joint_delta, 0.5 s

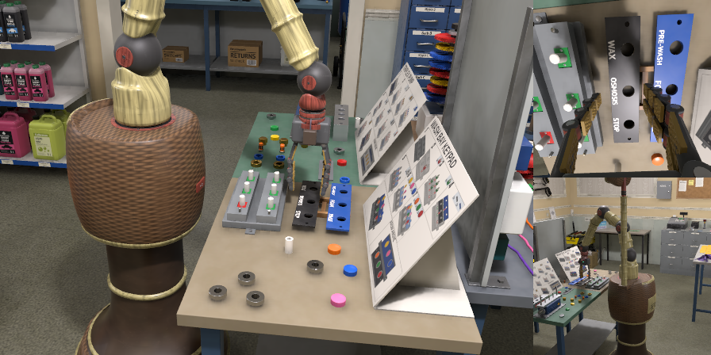R joints 10 15 36 98 0 31 75, 534 -85 889, 0 0 -100, 99 10 0, 68. Torso joints 243. Base. Camera 736 -1305 1498, -22 87 -43, 97 26 2

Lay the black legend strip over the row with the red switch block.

R501526506483504484495500
